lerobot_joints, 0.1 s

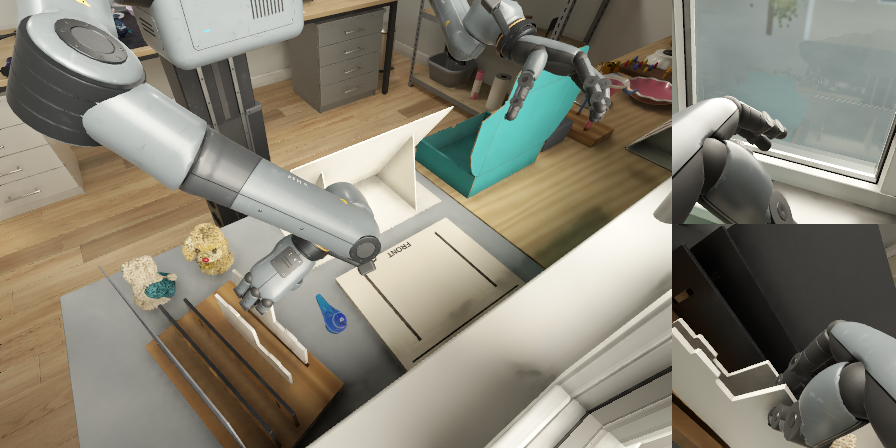R joints 75 36 -107 76 -103 101 -45, 437 -223 128, -38 -22 -90, 13 -97 18, 0, tips 16 39 123, 24 55 125, 6 56 124, -14 58 120. L joints 4 77 -26 120 1 -25 124, 603 257 381, 50 -59 -63, -86 -44 -27, 96, tips 17 13 122, 29 -106 123, 6 -107 125, -18 -107 121. Torso joints 798. Base. Camera 755 -336 665, -51 45 -73, 66 75 0
{"right_j1.pos": 75.1, "right_j2.pos": 36.1, "right_j3.pos": -107.4, "right_j4.pos": 75.7, "right_j5.pos": -103.0, "right_j6.pos": 101.5, "right_j7.pos": -44.8, "right_grip.pos": 0, "right_thumb_x.pos": 16.1, "right_thumb_y.pos": 39.4, "right_thumb_z.pos": 122.5, "right_index_x.pos": 24.1, "right_index_y.pos": 54.6, "right_index_z.pos": 125.1, "right_middle_x.pos": 5.6, "right_middle_y.pos": 56.0, "right_middle_z.pos": 124.2, "right_ring_x.pos": -13.5, "right_ring_y.pos": 57.6, "right_ring_z.pos": 120.5, "left_j1.pos": 4.0, "left_j2.pos": 77.2, "left_j3.pos": -25.5, "left_j4.pos": 120.3, "left_j5.pos": 0.8, "left_j6.pos": -25.0, "left_j7.pos": 124.1, "left_grip.pos": 100, "left_thumb_x.pos": 16.9, "left_thumb_y.pos": 12.6, "left_thumb_z.pos": 122.0, "left_index_x.pos": 29.1, "left_index_y.pos": -106.0, "left_index_z.pos": 123.5, "left_middle_x.pos": 5.6, "left_middle_y.pos": -106.9, "left_middle_z.pos": 124.6, "left_ring_x.pos": -18.0, "left_ring_y.pos": -107.0, "left_ring_z.pos": 121.0, "t1.pos": 798.1, "forward.pos": 0.0, "left.pos": 0.0, "turn_left.pos": 0.0}

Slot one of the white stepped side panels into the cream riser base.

{"right_j1.pos": 77.6, "right_j2.pos": 38.7, "right_j3.pos": -106.8, "right_j4.pos": 79.5, "right_j5.pos": -101.8, "right_j6.pos": 103.5, "right_j7.pos": -44.5, "right_grip.pos": 0, "right_thumb_x.pos": 22.5, "right_thumb_y.pos": 76.4, "right_thumb_z.pos": 101.1, "right_index_x.pos": 22.2, "right_index_y.pos": 27.7, "right_index_z.pos": 111.2, "right_middle_x.pos": 5.6, "right_middle_y.pos": 43.1, "right_middle_z.pos": 118.2, "right_ring_x.pos": -13.6, "right_ring_y.pos": 53.3, "right_ring_z.pos": 118.8, "left_j1.pos": 4.0, "left_j2.pos": 77.2, "left_j3.pos": -25.5, "left_j4.pos": 120.3, "left_j5.pos": 0.8, "left_j6.pos": -25.0, "left_j7.pos": 124.1, "left_grip.pos": 100, "left_thumb_x.pos": 16.8, "left_thumb_y.pos": 12.6, "left_thumb_z.pos": 122.0, "left_index_x.pos": 29.1, "left_index_y.pos": -105.9, "left_index_z.pos": 123.5, "left_middle_x.pos": 5.6, "left_middle_y.pos": -106.9, "left_middle_z.pos": 124.6, "left_ring_x.pos": -18.0, "left_ring_y.pos": -107.0, "left_ring_z.pos": 121.0, "t1.pos": 798.2, "forward.pos": 0.0, "left.pos": 0.0, "turn_left.pos": 0.0}
